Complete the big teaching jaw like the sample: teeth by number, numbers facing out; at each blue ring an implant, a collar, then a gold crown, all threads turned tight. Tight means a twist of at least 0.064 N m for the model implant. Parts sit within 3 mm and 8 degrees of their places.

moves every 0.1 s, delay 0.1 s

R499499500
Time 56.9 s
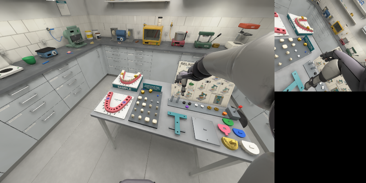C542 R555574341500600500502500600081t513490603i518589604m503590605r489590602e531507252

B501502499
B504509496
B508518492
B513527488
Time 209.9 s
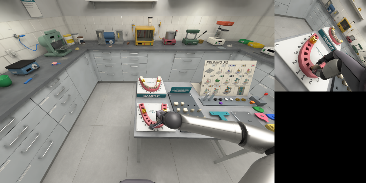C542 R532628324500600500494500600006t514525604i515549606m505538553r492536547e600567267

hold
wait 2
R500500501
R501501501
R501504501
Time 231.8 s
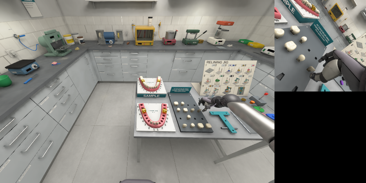C542 R612627350500600500502500600026t513513605i513566605m505537562r492534556e606571254

R498519499t500505500
R499519500t500505500i500496500
R499515500t500504500i500496500
R499511500t500504500i500496500
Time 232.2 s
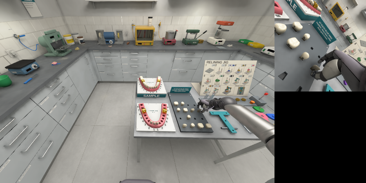C542 R612633350500600500502500600017t513519605i513560605m505537562r492534556e605572254

R499506499t500505500i500496500
Rt500505500i500496500
Rt500505500i500496500
Rt500504500i500496500
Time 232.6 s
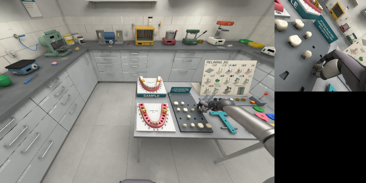C542 R612635350500600500502500600010t513524605i513556605m505537562r492534556e605572255

Rt500505500i500495500
Rt500501500i500499500
R499497500t500506498i500494498r500500499
R499494500t501512496i502489496m500500497r500500497
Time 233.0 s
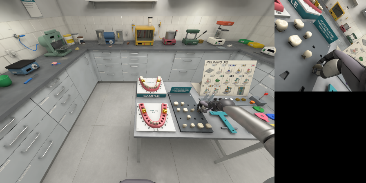C542 R612635350500600500502500600007t513526605i513554606m505537562r492534556e605572255

R499485500t501515495i502486495
R498474500500499500500t501514495
R497463499500497500500t501514495m500500497r500500498
R492458497500494500500t500510497i501491497r500500498
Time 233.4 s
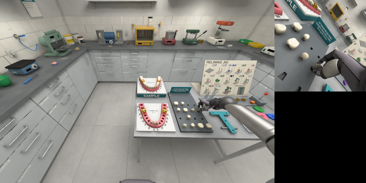C542 R612630350500600500502500600005t513527604i513553605m505537559r492534553e605571254

R476462492500491500500t500506499i501494499m500500497r500500498
R457471486500489500500r500500498
R441483480499488500500m500500498
R434492478500488500500t501507498i501493498r500501498
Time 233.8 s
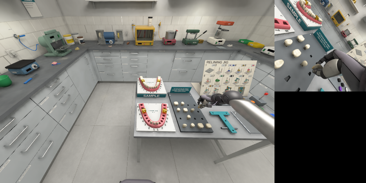C542 R603619347500600500492500600006t513527605i513553606m505537556r492534550e606570251

R431497477500489500500t501509497i501492497m500500498
R430499477500489500500t501510497i501490497
R430499477500488500500t501512496i501489496m500501498r500501499
R430499477500488501500t501513496i501488496
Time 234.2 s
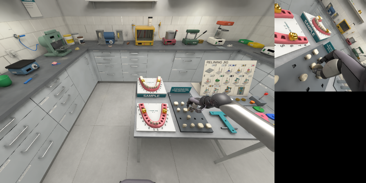C541 R581618340501600500479500598005t513527604i513553605m505537554r492535549e607571246

R430499477499488501500t501514495i502486495r499501499e499500506
R430500477499489501500e498499512
R430500477500489500500r500501499
R432501477500488500500
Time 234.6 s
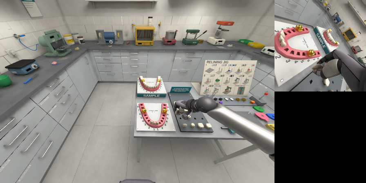C542 R558617333500600500466500594005t513528604i513553605m505538553r491536548e607570248

R437509479500488500500
R446518482500488501500
R464526488500491501500
R481528493500494501500t501509497i501491497
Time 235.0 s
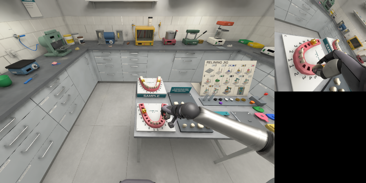C541 R539621326500600500454500589005t513528604i513553605m505538553r492536547e605568255

R493521497t501506499i501494499
Rm500499501r500500501
Rr500499501
hold
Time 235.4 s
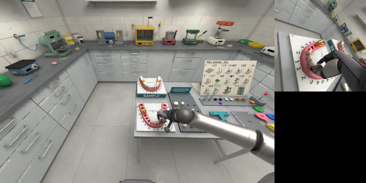C542 R536628325500600500451500587006t513527605i513553606m505538553r492536547e604569258

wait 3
R500500499
R500502499
R500505499
R500508499
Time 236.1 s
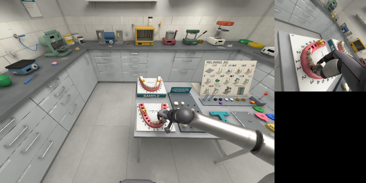C542 R536628325500600500451500587006t513527605i513553606m505537554r492535548e604570258

R500510500
R499511501
R499509501
R499505500
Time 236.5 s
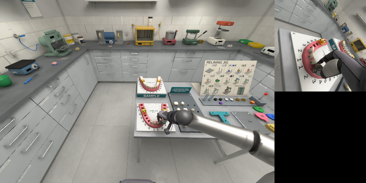C542 R536632325500600500451500587006t513527605i513553606m505537554r492535548e604570258

hold
hold
R499499500t500505499i501495499m500500501
R499498500t500502500i500498500
